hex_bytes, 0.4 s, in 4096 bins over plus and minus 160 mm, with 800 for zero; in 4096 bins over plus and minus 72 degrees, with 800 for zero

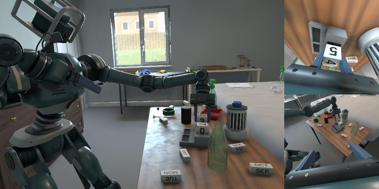R -172 92 559, 58 55 60, 75 -9 -65, 110. L 263 312 870, -13 90 -41, 96 1 -28, 44. Base. Camera 401, -1 20 98, 100 5 0

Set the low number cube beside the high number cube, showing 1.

80080080080080080000081E80F8A480080E811B02800800800
